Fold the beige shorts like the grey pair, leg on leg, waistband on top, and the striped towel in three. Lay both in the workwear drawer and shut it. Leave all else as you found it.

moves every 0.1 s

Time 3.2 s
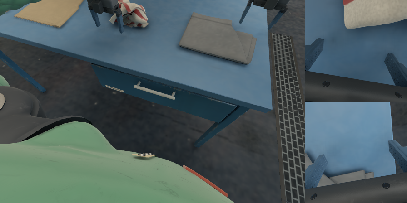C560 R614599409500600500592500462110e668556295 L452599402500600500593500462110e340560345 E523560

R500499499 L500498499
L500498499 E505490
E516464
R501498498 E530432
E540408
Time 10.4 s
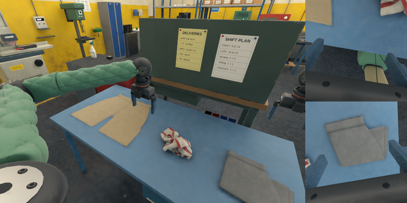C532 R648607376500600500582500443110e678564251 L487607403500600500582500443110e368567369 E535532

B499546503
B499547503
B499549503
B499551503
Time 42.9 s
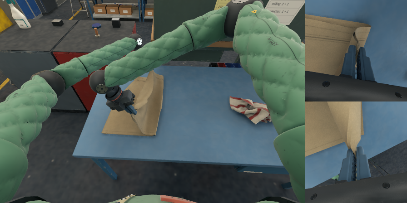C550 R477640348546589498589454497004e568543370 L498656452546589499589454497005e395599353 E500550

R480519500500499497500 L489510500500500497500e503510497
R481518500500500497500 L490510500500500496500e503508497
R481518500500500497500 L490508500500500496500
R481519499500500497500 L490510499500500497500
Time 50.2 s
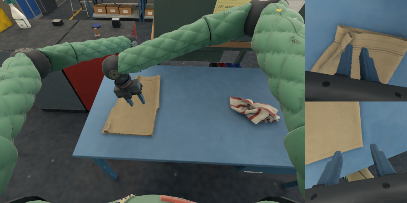C550 R485634359532595499595468497050e586541368 L475663455516599499599484497014e389578357 E500550

R550488502500500505500 L506505498501500504500
R551487502500500506500 L507504499500500504500
R551489501500500506500e561498477 L507505499500500504500
R552490501500500505500 L505506499500500504496
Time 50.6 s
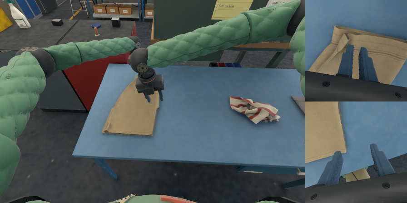C550 R506629360523597499597477497050e614538360 L477666455511599499599489497011e393578359 E500550

R551491501500500505500 L504506498500500504500
R551492501500501505500 L504506498500500504500
R549492501500500505500e557502464 L503505499501500504500
R550493501500500506500e554502460 L501505499501500504495
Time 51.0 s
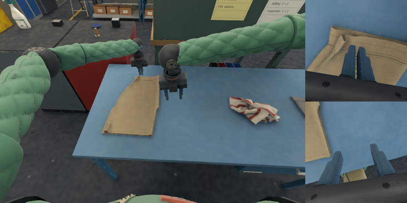C550 R527626361515599499599485497050e639538345 L478669454505600500600495497005e397579360 E500550

R550495501500500506500e553505457 L500506498500500504500
R550497501500500505500e548508457 L500505499500500504500
R550498501501500503500e544508457 L499504499
R550499501501500503500e538508457 L499504499
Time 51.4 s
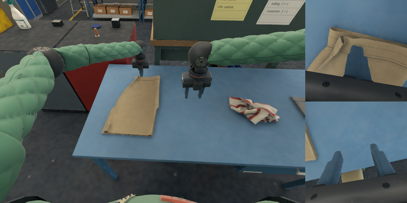C550 R549626363507600500600492497050e661540326 L478672455500600500600500496000e399579361 E500550

R549499501500500502500e535508457 L498505499
R550498501500500502500e532507456 L499505499
R549498501500500502500e530508456 L498505499
R550498501500500502500e527509456 L499504499
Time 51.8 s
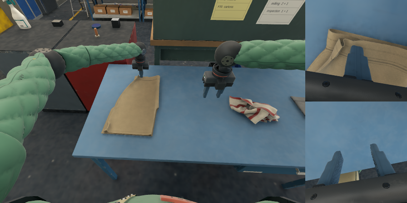C550 R570625364503600500600497497050e677542305 L478675455500600500600500496000e400581361 E500550

R550499501500501502500e523509458 L499504498
R549499501500501502500e520506460 L500503498
R541499500 L499503499
R528499499500500501500 L499502499
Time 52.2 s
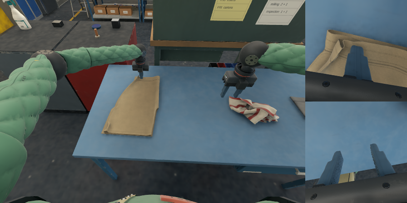C550 R590626365500600499600500496050e686546287 L478678455500600500600500497000e400583361 E500550

R514499500
hold
hold
hold
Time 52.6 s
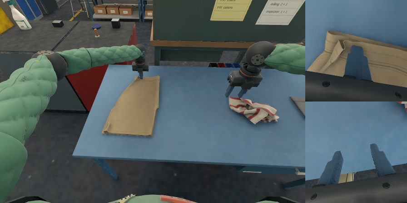C550 R594627365499600499600500497050e687547283 L478678455500600500600500497000e400583361 E500550

hold
hold
R498497498 L498498499
hold
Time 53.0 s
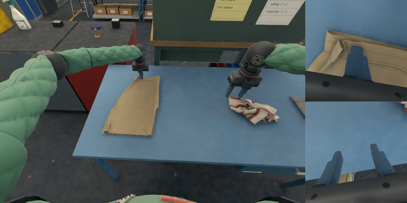C550 R594626365500600499600500496050e687547283 L478678455500600500600500496000e400583361 E500550

hold
hold
hold
L496498499
L494499499
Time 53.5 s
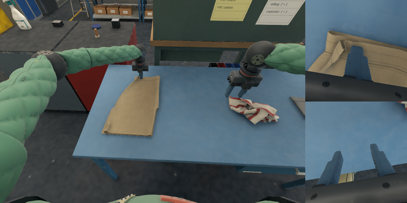C550 R594626365500600499600500496050e687547283 L477678455500600500600500496000e400583361 E500550

L491499499
L489499499
L487499500
L488500500
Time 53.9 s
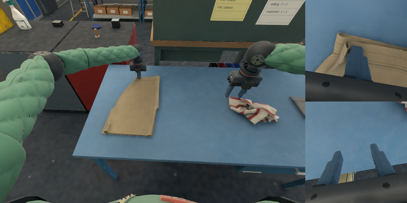C550 R594626365500600499600500496050e687547283 L473678455500600500600500496000e397583360 E500550

L488500500
L489499499
L491499499
L493499499
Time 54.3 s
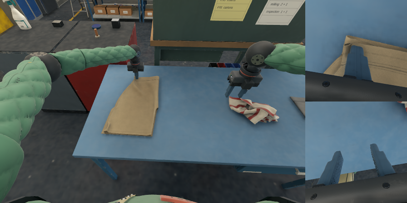C550 R594626365500600499600500496050e687547283 L469679455500600500600500496000e395583359 E500550

L495499500
hold
hold
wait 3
L498499499
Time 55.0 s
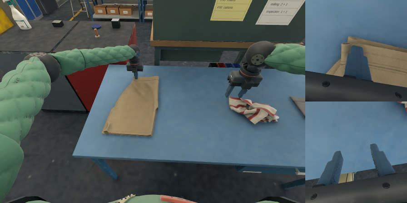C550 R594626365500600499600500496050e687547283 L468679456500600500600500497000e394583359 E500550

hold
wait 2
L499499499
L499500499
hold
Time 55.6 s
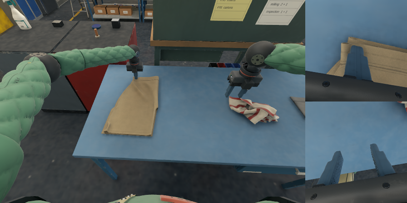C550 R594626365500600499600500497050e687547283 L468679456500600500600500497000e394584359 E500550

hold
L499500499
hold
hold
L499500499
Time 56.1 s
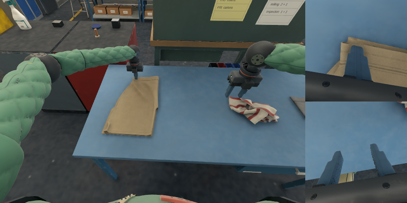C550 R594626365500600499600500496050e687547283 L468680456500600500600500497000e395584359 E500550

hold
hold
hold
hold
L500493498501504500510
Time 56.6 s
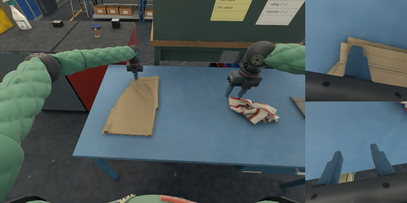C550 R594626365500600499600500496050e687547283 L468680456500600500600500496000e395584359 E500550

L501488498501509500500
L503483498501514500500
L505481498500517500507
L506485498500519500500
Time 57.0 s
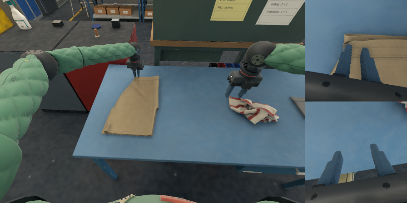C550 R594626365500600499600500496050e687547283 L470673455500600501597500475017e393581359 E500550

L508491498499520500507
L508496498499519499500e516501505
L508496498499519499507
L508496498500519500500
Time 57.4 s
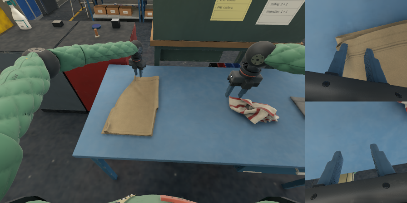C550 R594626365500600499600500496050e687547283 L473672455501600499586499448031e395579360 E500550

R498498499 L509496497500519500507
L509496497499520499500
L509496497499520499507
L509497498499519500500
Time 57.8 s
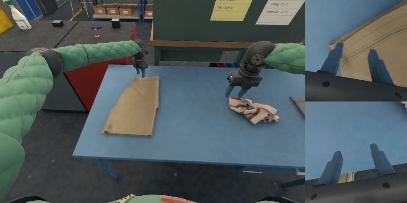C550 R593626365500600499600500497050e687547283 L477671454501600498567498426045e398580361 E500550

L509498498500519500507e520502506
L508498498500519500500
L507497498499519500505
L508498498499519499500
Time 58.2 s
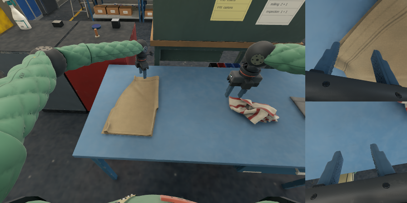C550 R593626365500600499600500496050e687547283 L481671454500600497544497410057e401579362 E500550

L508500498499520499503
L506503498499520499500
L506505498499519499503e521507504
L506508498499519499500e522508504
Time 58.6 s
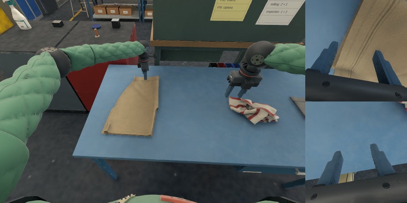C550 R593626365500600499600500497050e687547283 L484673454501600495517495402063e404581363 E500550

L506509498499518499500e523510504
L505509498499515499500
L502505499499511499500
L500502499
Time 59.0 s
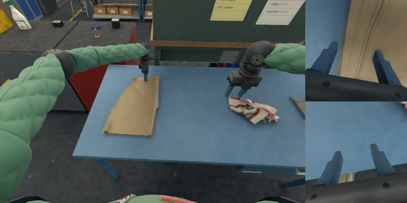C550 R593626365500600499600500496050e687547283 L486676454501600493496493400063e408583363 E500550

L500500499500502500503
L500498499
hold
hold
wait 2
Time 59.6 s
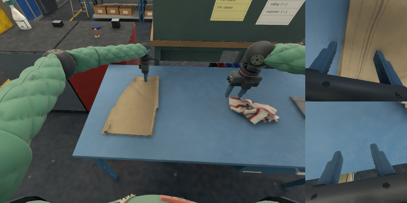C550 R593626365500600499600500496050e687547283 L486677454500600493496493400066e408583363 E500550

L499502498
L499505498
L499506498500499500500
L499505499
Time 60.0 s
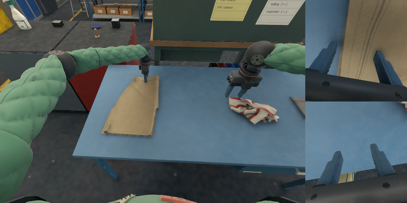C550 R593626365500600499600500496050e687547283 L486679453500600493496493400066e409584363 E500550

L499503499
hold
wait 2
L499500498
L499502498
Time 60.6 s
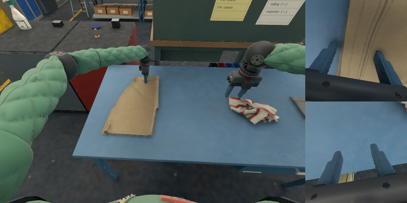C550 R593626365500600499600500496050e687547283 L486680453500600493497493400066e409585363 E500550

L499502498
L499502499
L499502499
hold
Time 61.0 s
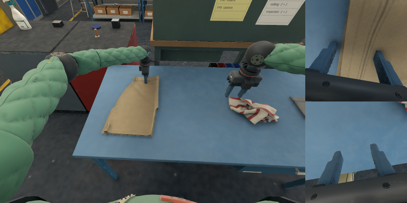C550 R593626365500600499600500496050e687547284 L486681454500600493497493400066e410585363 E500550

hold
L499503499
L499503498500500500500
L499502498
hold
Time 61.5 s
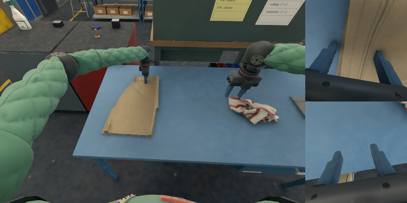C550 R593626365500600499600500497050e687547284 L486681454500600494497494400066e410586363 E500550

L499502498500500500491
L499502497
L499501495499500501483
L499501494
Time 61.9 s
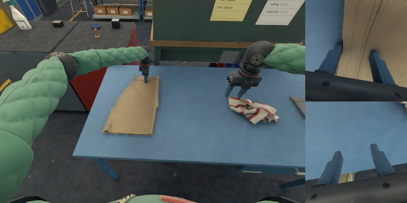C550 R593626365500600499600500496050e687547284 L486681453499600493497493400049e409585363 E500550

L499502495500500500490
L498501494499500500490
L498502494499500500490
L499502494499500500490
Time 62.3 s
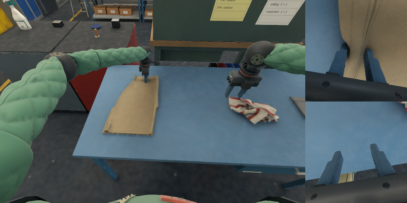C550 R593626365500600499600500496050e687547284 L486681451499600491497491400029e409585363 E500550

L499502495499500500492
L499502494498501500500
L499502494498501500490
L499502494498500500490
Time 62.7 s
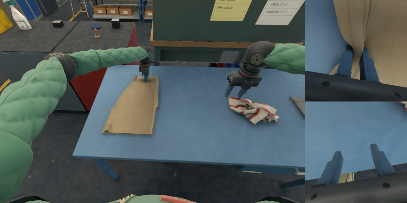C550 R593626365500600499600500496050e687547284 L486680450499599489496489401014e409586363 E500550

L499502494497500500493
L499502494497500500493
L499502494497500500495
L499502493496500500495
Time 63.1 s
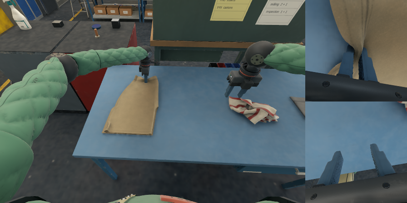C550 R593626365500600499600500497050e687547284 L486680448499599484496484401010e409586363 E500550

L499501494496500500495
L499501495
hold
hold
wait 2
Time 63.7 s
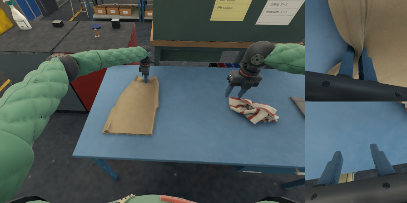C550 R593626365500600499600500496050e687547284 L486680447499598482496482402010e410587363 E500550

L499502498
hold
L499502497
hold
hold
